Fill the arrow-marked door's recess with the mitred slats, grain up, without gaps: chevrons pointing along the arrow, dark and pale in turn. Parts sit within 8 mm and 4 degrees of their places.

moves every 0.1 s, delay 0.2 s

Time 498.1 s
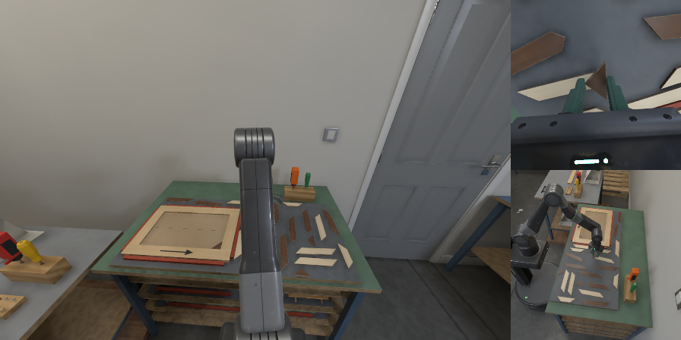C528 R501664422500600500453500412030e493541355

R441502514501517500500
R442503514501516500500
R448505512500514501500
R457505510500512501500
R471504507501508501500
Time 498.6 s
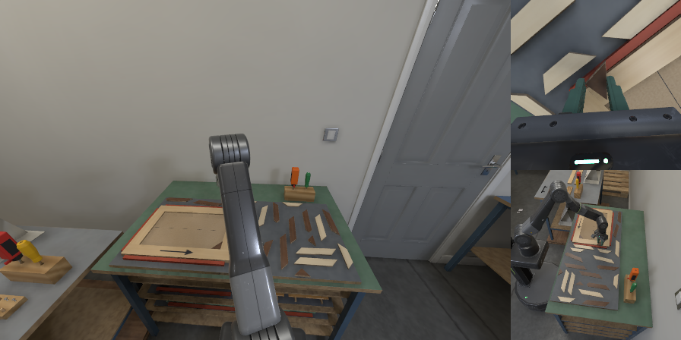C528 R473665430501600500431500428030e477548359

R482502504501505500500
R492500501
hold
R501499499500500501500
hold
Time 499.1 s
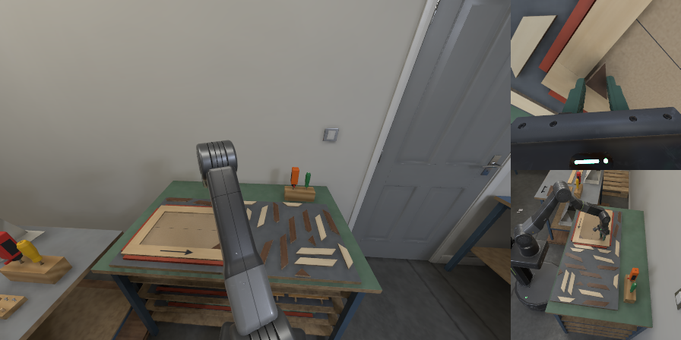C528 R461667433500600500423501436030e472551360

hold
hold
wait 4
R501503501
R501507501
R500509501
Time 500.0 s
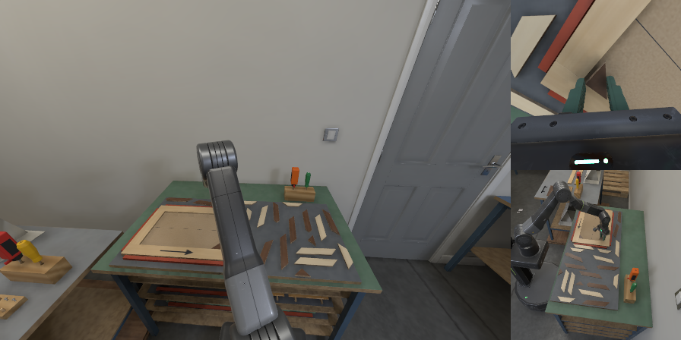C528 R461668433500600500423500436030e472552361

R500508500
R502504500
R504501501
R504499501
hold
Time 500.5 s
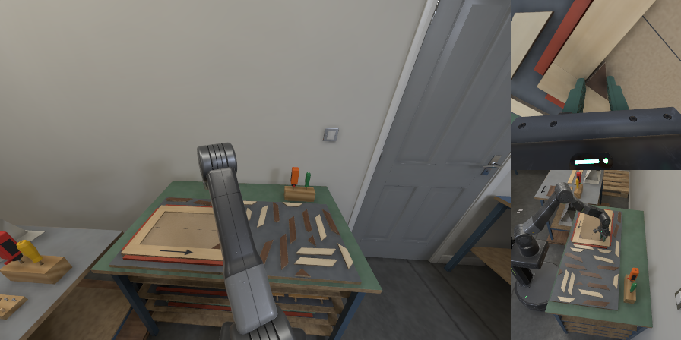C528 R462671434500600500423500436030e472554363

R502499500
hold
R501499500
hold
R501499500500500499510
R501499500500500500509
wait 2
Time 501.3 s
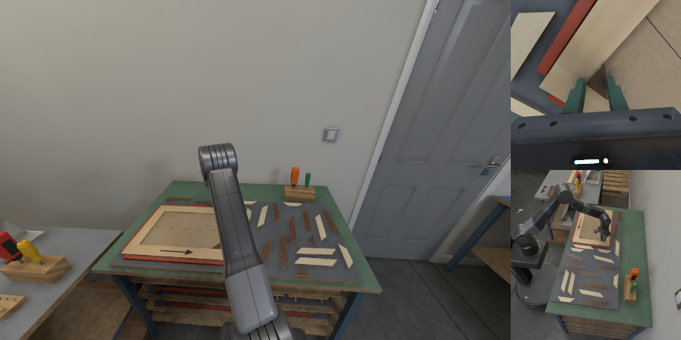C528 R462671434500600500423500436030e472554363

hold
hold
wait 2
R508494500500498500540
R516488502500496500500
R529485506500494500500
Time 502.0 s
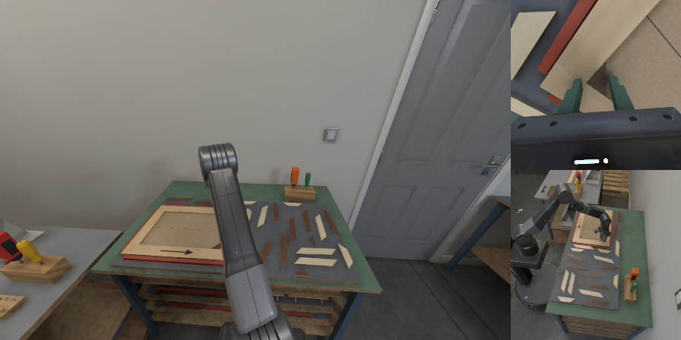C528 R462671434500600500424500436039e473554363

R541486508500491500500
R554490511500489500500
R561494513500487500500
R565497514500486500500
R565498513501485500500
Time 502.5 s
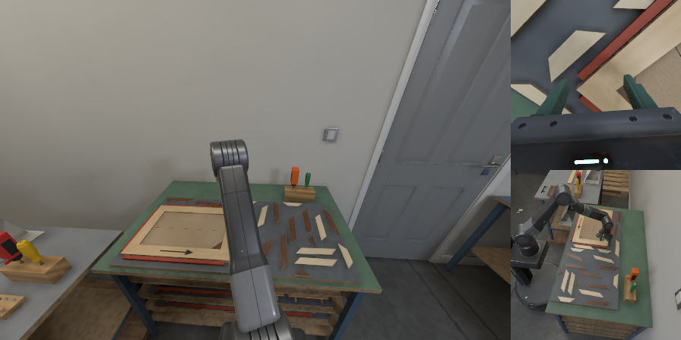C528 R486665439500600500437499423079e485551365

R565499513501485499500
R564499514500486499500
R564500514500486500500
R564500513500486500500
R564501513500485499500
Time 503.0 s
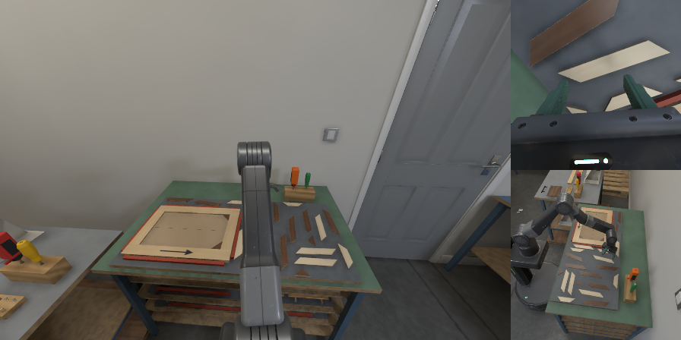C528 R518665446500600500457500410079e503556370

R563503513500486499500
R556505512501488500500
R547505510501490500500
R533504506500492499500
R520502504500495499500
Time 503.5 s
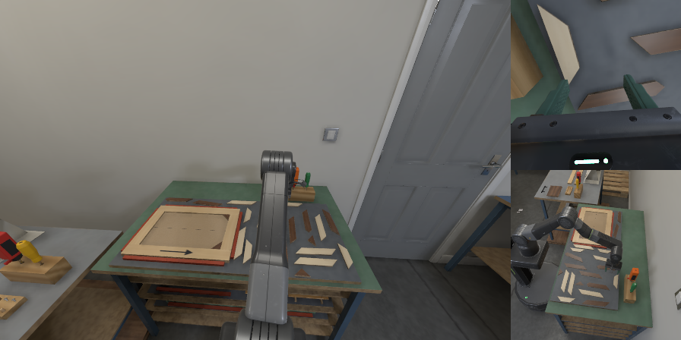C528 R552667453499600500483500401079e520567376

R508500501
R502499500
hold
R499500499500500500500
R499501499
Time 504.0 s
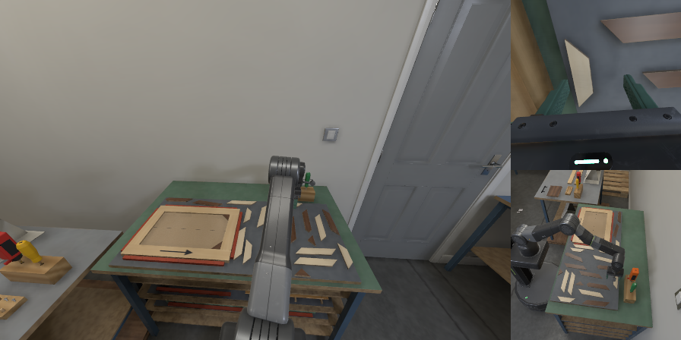C528 R558668454500600500487500401079e523570377

R499507501
R499514502
R499515501
R499510500
R499506499
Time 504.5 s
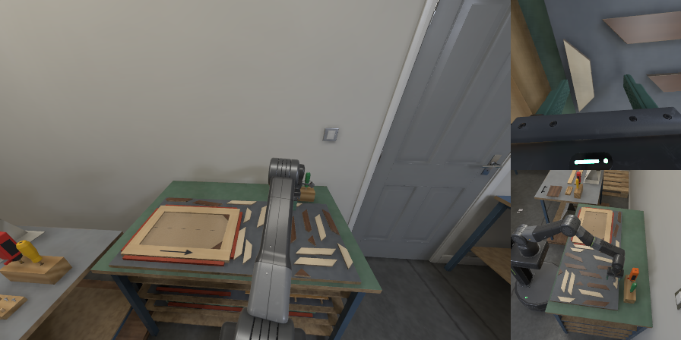C528 R558673455500600500488500401079e523573378

R500504499
hold
hold
R499499499
hold
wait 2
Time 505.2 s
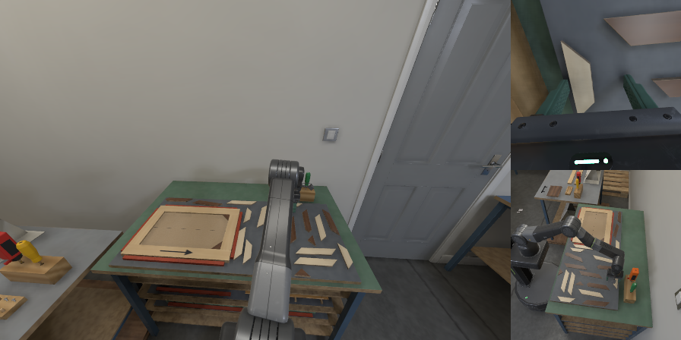C528 R557675455500600500488500401079e523574379

hold
R499499499
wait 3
R499499499500499500460
R499499499500499500460
R499499499500500500460
R500499499500500500460
R500499500500500500460
R500499500500500500461
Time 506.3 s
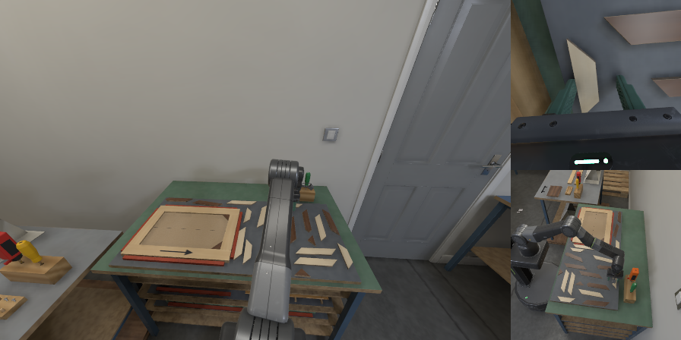C528 R557675455500600500488500401039e523574379

R499499499
hold
R499494499
R500486499
R495479496501499500500
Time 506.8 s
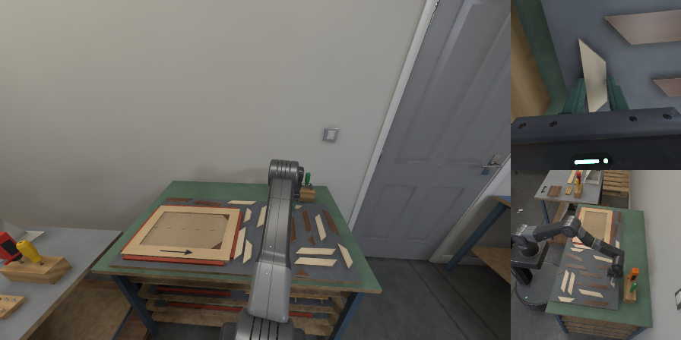C528 R557673455500600500488500401030e523574379

R486478491500497500500
R474481483500495500500
R463488476500492500500
R455492471500490500500
R450496468500489500500
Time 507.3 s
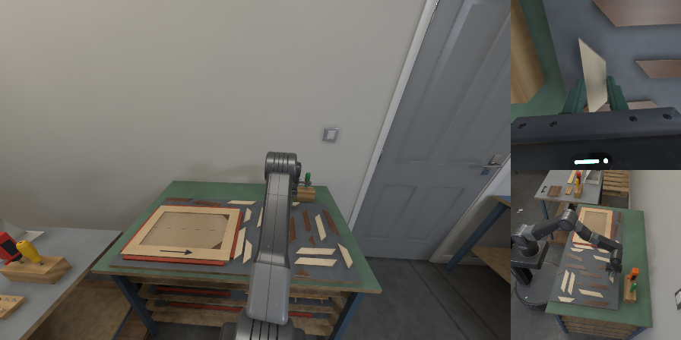C528 R547665448500600500496500400030e517561372

R447498466499488500500
R447499465499488500500
R447499465500489500500
R447499466500489501500
R447499466500488501500
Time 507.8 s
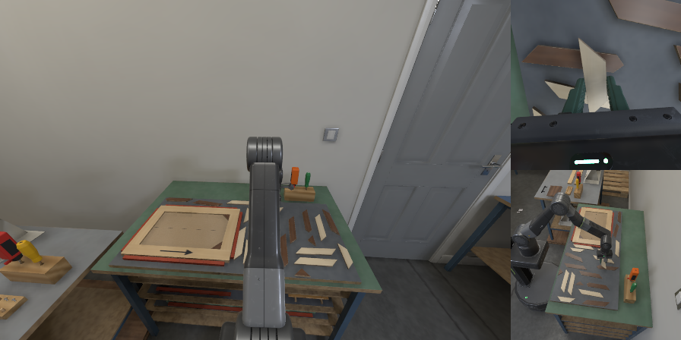C528 R516664430500600500519500402030e502546361

R447500466500488500500
R447500465500488500500
R448499465499488501500
R448499466499488501500
R448499466500488500500
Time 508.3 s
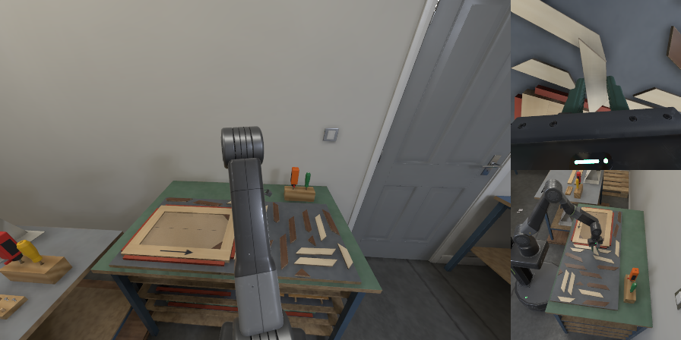C528 R490664414500600500539500408030e487538350

R447500466500488500500
R447502466500489501500
R452505468499489501500
R458505472499490501500
R468504478500493501500
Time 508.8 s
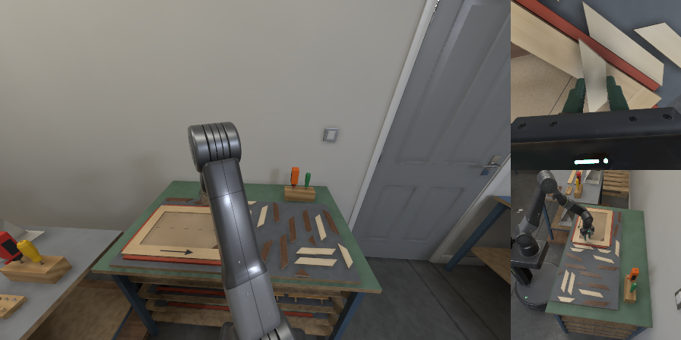C528 R460666395500600500559500420030e473534340

R479503485500496500500
R489502492500498500500
R496500497500499501500
R500499499
hold
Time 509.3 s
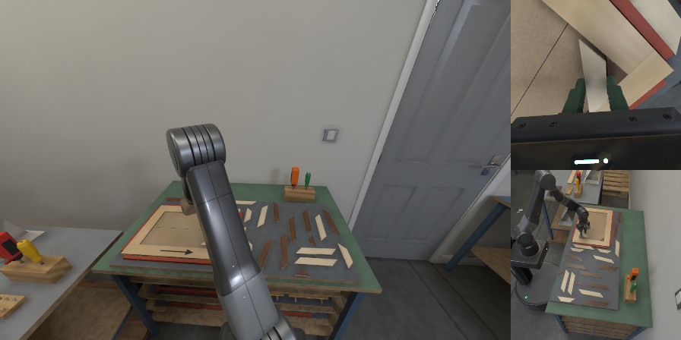C528 R451667390500600500564500423030e468534337

hold
hold
hold
R502500500
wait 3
R501503499
R501507500500499500500
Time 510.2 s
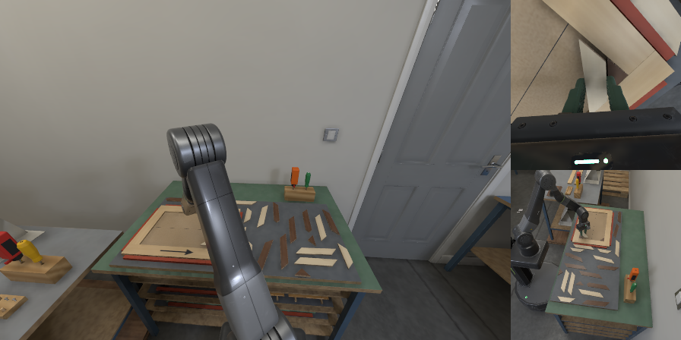C528 R452667390500600500564500423030e468535337

R501509500
R501508499
R502504497
R503501496
R503499496
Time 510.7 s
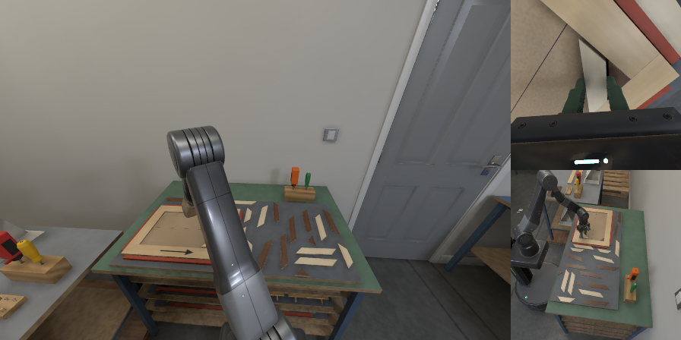C528 R452671390500600500565500424030e466537339

R503499497
hold
hold
hold
R501499498500500500510
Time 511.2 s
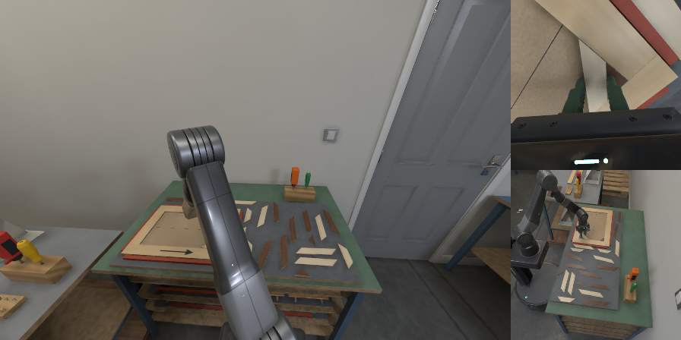C528 R452671390500600500565501424030e467536339

R501499498500500500509
hold
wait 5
R505494504500498500500
R510488510500495500500
R517486520500492500500
